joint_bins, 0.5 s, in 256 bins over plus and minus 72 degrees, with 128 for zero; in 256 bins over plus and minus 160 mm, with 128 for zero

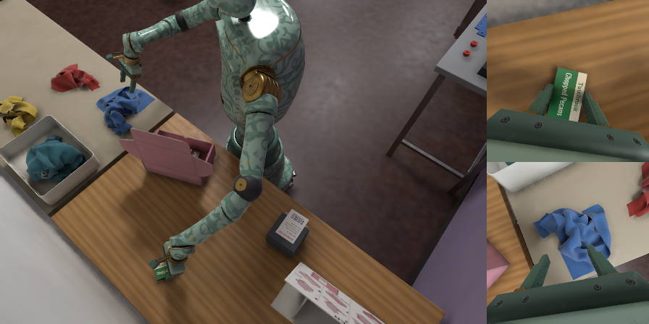R joints 46 35 -42 103 77 -102 51, 539 -192 153, 38 17 -91, 41 -91 0, 72. L joints 50 66 -74 56 104 -40 1, 491 607 19, 42 5 -90, 10 -99 0, 56. Torso joints 376. Base. Camera 288 980 1334, -11 -49 -86, -97 23 0

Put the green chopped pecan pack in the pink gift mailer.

128 128 128 128 128 128 128 167 131 135 128 139 124 124 137 87 128 128 128 128
